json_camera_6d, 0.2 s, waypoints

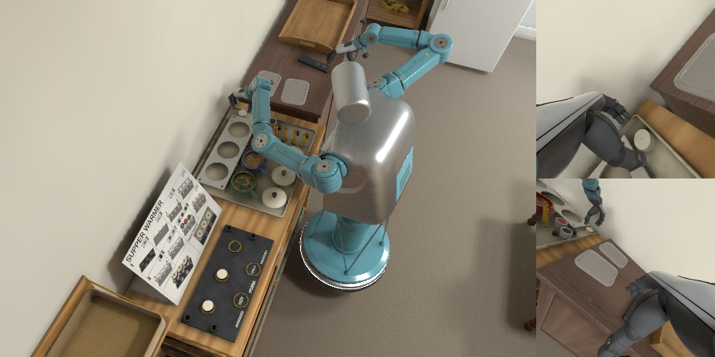R 336 -524 2073, -2 57 82, -94 -30 18, 96, tips 15 -12 123, 21 106 124, 4 106 125. L -119 -331 2055, -3 56 83, 87 43 -26, 65, tips 15 -6 125, 24 -87 125, 7 -87 126. Base. Camera 1579, 3 -56 -82
{"right": {"position": [0.336, -0.524, 2.073], "rotation": [-0.354, 0.763, -0.541, -0.935, -0.303, 0.183], "gripper": 0.096, "thumb": [0.015, -0.012, 0.123], "index": [0.021, 0.106, 0.124], "middle": [0.004, 0.106, 0.125]}, "left": {"position": [-0.119, -0.331, 2.055], "rotation": [0.500, -0.706, 0.502, 0.865, 0.429, -0.258], "gripper": 0.065, "thumb": [0.015, -0.006, 0.125], "index": [0.024, -0.087, 0.125], "middle": [0.007, -0.087, 0.126]}, "base": [0.000, 0.000, 0.000]}

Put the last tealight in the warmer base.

{"right": {"position": [0.336, -0.524, 2.073], "rotation": [-0.354, 0.763, -0.541, -0.935, -0.304, 0.182], "gripper": 0.096, "thumb": [0.015, -0.012, 0.123], "index": [0.021, 0.106, 0.124], "middle": [0.004, 0.106, 0.125]}, "left": {"position": [-0.119, -0.329, 2.058], "rotation": [0.500, -0.708, 0.499, 0.865, 0.429, -0.258], "gripper": 0.065, "thumb": [0.015, -0.007, 0.124], "index": [0.023, -0.087, 0.125], "middle": [0.007, -0.087, 0.126]}, "base": [0.000, 0.000, 0.000]}
